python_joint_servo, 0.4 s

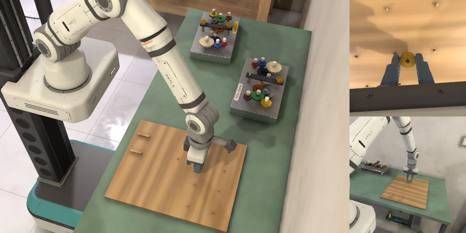R joints 19 41 102 1 37 -20, 579 -173 895, 1 1 -100, 1 -100 -1, 25. Torso joints 545. Base. Camera 714 -822 1893, -20 62 -76, 95 31 0
arm.servo_j([0.325, 0.721, 1.772, 0.014, 0.645, -0.350])
arm.gripper.move(0.025)
torso.move(0.545)
base.move(0.000, 0.000, 0.000)

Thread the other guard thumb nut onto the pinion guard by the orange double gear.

arm.servo_j([0.201, 0.631, 1.782, 0.012, 0.724, -0.417])
arm.gripper.move(0.000)
